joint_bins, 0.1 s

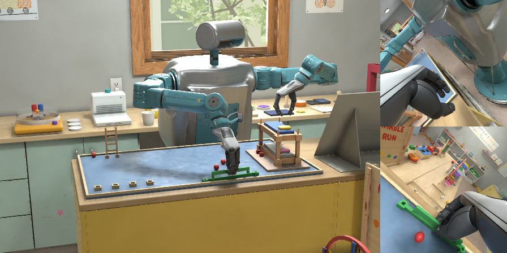R joints 109 35 -96 79 63 -66 60, 699 -215 43, 0 0 -100, 99 -13 0, 2, tips 15 37 125, 24 53 126, 7 55 125. L joints 103 77 -69 132 130 -79 -47, 338 224 120, 0 0 -100, 23 97 0, 22, tips 15 -28 124, 23 -65 125, 6 -65 125. Torso joints 176. Base. Camera 2159 -974 591, -89 38 -24, 39 92 -1

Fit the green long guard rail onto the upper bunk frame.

132 128 131 128 132 124 124 0 128 128 128 128 128 128 128 128 128 128 128 128 128 128 128 128 59 128 128 128 128 128 128 128 128 128 128 128 128 128
